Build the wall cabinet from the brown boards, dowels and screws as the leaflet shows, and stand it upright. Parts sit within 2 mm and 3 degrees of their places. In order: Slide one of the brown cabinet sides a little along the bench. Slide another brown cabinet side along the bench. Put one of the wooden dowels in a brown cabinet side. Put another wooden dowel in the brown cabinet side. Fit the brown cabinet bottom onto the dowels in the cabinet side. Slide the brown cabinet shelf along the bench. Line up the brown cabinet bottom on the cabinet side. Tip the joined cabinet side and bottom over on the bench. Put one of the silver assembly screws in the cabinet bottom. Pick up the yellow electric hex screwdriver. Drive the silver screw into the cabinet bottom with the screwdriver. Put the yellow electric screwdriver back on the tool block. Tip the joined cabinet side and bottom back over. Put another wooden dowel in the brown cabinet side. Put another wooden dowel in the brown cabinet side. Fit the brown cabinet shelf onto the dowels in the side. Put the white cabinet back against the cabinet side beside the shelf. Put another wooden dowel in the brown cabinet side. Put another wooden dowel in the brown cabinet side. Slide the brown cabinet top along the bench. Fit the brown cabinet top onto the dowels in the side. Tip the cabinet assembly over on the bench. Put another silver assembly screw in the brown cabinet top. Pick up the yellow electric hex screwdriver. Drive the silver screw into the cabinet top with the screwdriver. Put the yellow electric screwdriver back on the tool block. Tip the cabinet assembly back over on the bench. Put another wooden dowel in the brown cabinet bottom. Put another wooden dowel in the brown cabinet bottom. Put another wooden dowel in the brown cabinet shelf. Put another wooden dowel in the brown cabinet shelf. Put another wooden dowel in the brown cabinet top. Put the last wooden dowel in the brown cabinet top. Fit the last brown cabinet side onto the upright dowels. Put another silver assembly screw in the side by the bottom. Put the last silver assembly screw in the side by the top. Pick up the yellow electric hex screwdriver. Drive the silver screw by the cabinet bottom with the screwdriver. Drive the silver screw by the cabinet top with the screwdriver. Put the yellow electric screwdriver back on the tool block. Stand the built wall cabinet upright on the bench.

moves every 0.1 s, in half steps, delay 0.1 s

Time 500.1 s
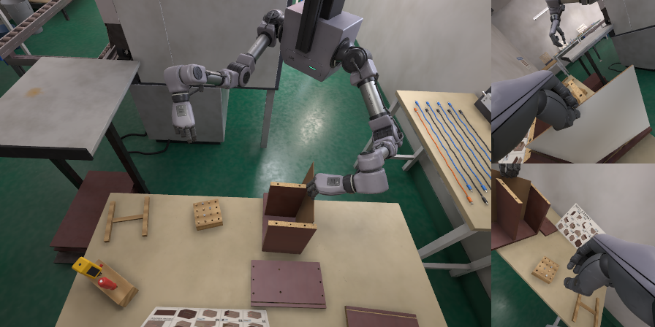C553 R454676419501600497523497403016t515531624i522563625m505562625r489540566l473537560e498657497 L572697373477597511594525475000t515460622i521449625m505450624r489450620l472451609e650677423

L497498500500500494500
L500498500500500494500
L500498500500500494500
hold
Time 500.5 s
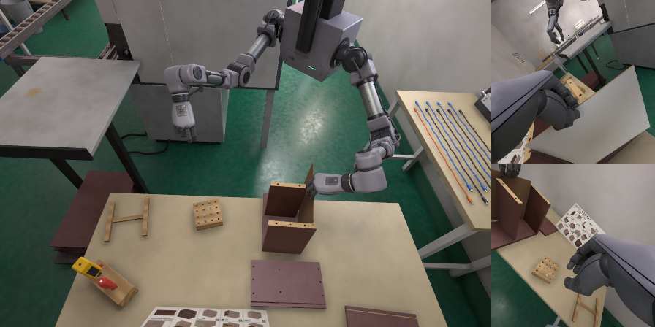C553 R454676419501600497523497403016t515531624i522563625m505562625r489540566l473537560e498657497 L572697373481598511595521475000t515460622i521449625m505450624r489450621l472451609e647678422

hold
hold
hold
hold
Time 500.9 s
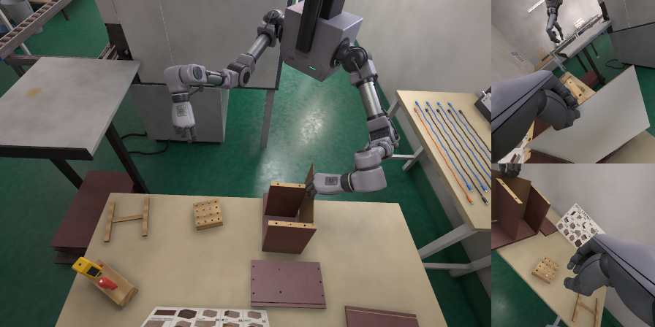C553 R454676419501600497523497403016t515531624i522563625m505562625r489540566l473537560e498657497 L572697373481598511595521475000t515460622i521449625m505450624r489450621l472451609e647678422

L501500498502500501500
hold
L501498496500502503500
L500498494500502503500
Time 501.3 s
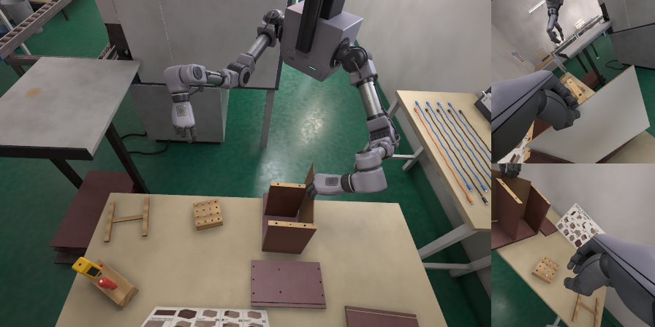C553 R454676419501600497523497403016t515531624i522563625m505562625r489540566l473537560e498657497 L572697373480597511594522475000t515460622i521449625m505450624r489450621l472451609e647678422

hold
L501500496
hold
L501498496
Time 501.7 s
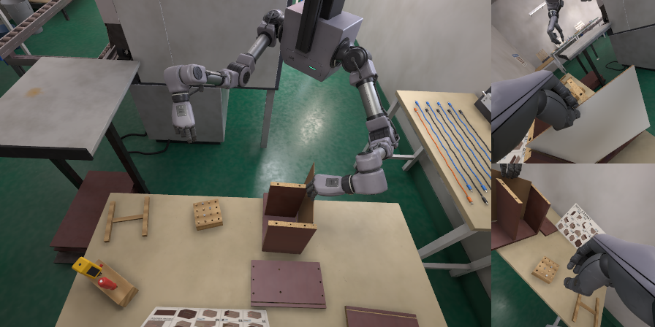C553 R454676419501600497523497403016t515531624i522563625m505562625r489540566l473537560e498657497 L572698372479597512594523475000t515460622i521449625m505450624r489450621l472451609e647678422

L501498496
L504498495
hold
L504498495
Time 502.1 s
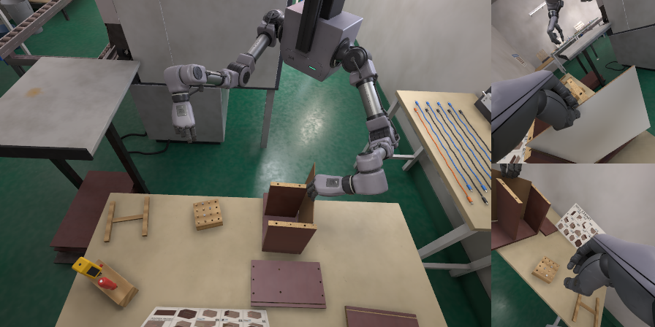C553 R454676419501600497523497403016t515531624i522563625m505562625r489540566l473537560e498657497 L572697372479597512594523474000t515460622i521450625m505450624r489450621l472451609e647678422

hold
L504498495
hold
Lt509456470r500505498
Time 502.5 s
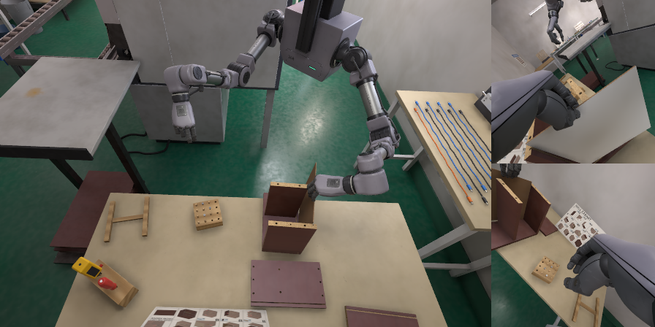C553 R454676419501600497523497403016t515531624i522563625m505562625r489540566l473537560e498657497 L573698372479597512594523474000t515460622i521450625m505450624r489450621l472451609e647678422

L498498496
hold
L497498495
L497498495500498500500
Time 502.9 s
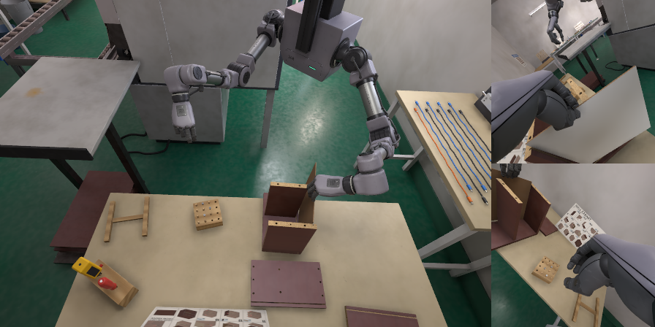C553 R454676419501600497523497403016t515531624i522563625m505562625r489540566l473537560e498657497 L573698372479597512594523474000t515460622i521450625m505450624r489450621l472451609e647678422

hold
hold
hold
L500498500
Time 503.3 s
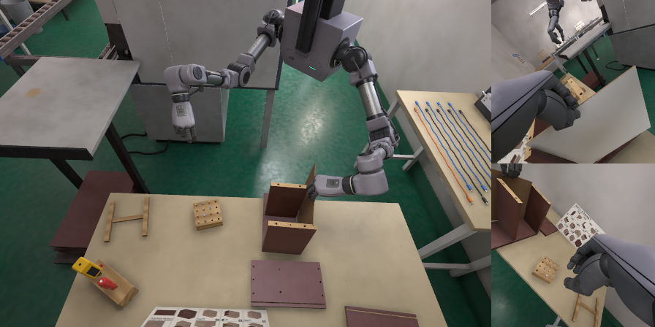C553 R454676419501600497523497403016t515531624i522563625m505562625r489540566l473537560e498657497 L572697372479597512594523475000t515460622i521450625m505450624r489450621l472451609e646678422

L497498503500498500500
L498498506500496500500
L496498507500496500500
L496498507
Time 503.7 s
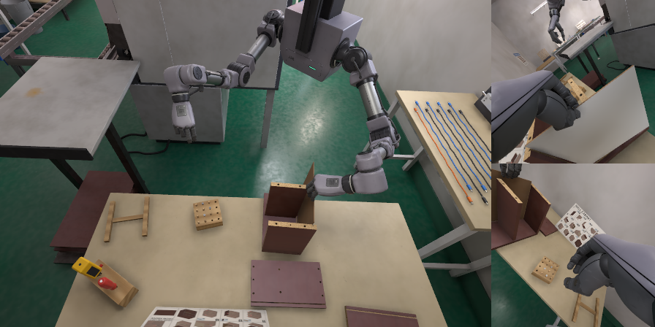C553 R454676419501600497523497403016t515531624i522563625m505562625r489540566l473537560e498657497 L572697373479597511595523477000t515460622i521450625m505450624r489451621l472451609e648678423

L498500506500498500500
L500500503500500500500
L503498500500504500500
hold
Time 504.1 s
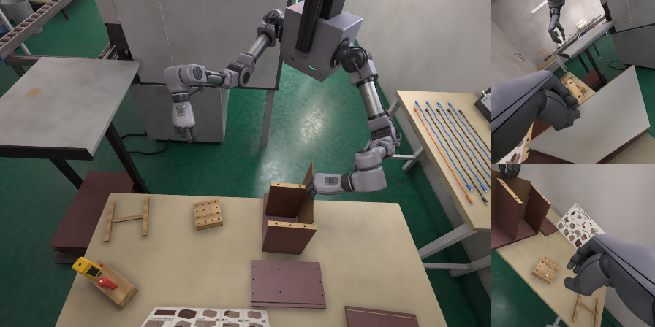C553 R454676419501600497523497403016t515531624i522563625m505562625r489540566l473537560e498657497 L572697374479597511594523476000t515460622i521450625m505450624r489451621l472451609e649678423

L501498498502502501500
hold
L501500498500502500500
hold
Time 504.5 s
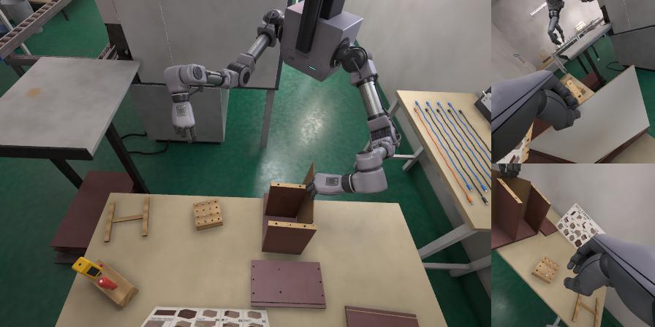C553 R454676419501600497523497403016t515531624i522563625m505562625r489540566l473537560e498657497 L572697373479597512594523475000t515460622i521450625m505450624r489451621l472451609e648678423

L500498500
hold
hold
hold
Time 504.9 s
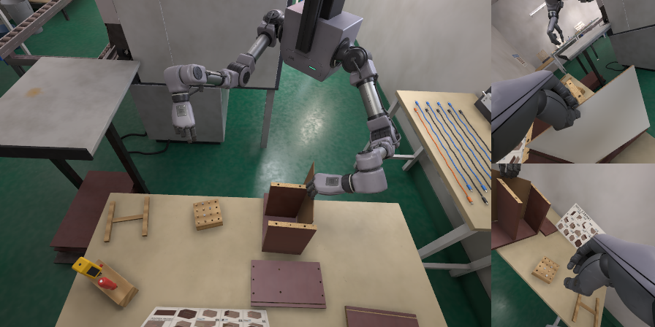C553 R454676419501600497523497403016t515531624i522563625m505562625r489540566l473537560e498657497 L572697373479597512594523475000t515460622i521450625m505450624r489451621l472451609e648678422

L500498494500500497500
L499498492500500494500
hold
hold
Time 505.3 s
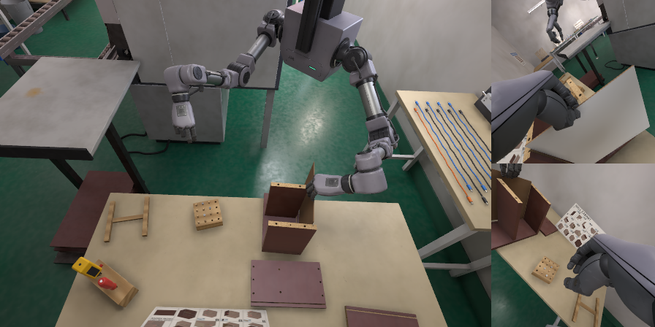C553 R454675419501600497523497403016t515531624i522563625m505562625r489540566l473537560e498657497 L572697372481598512594521475000t515460622i521450625m505450624r489451621l472451609e646678422

hold
hold
hold
L500498497500502500500
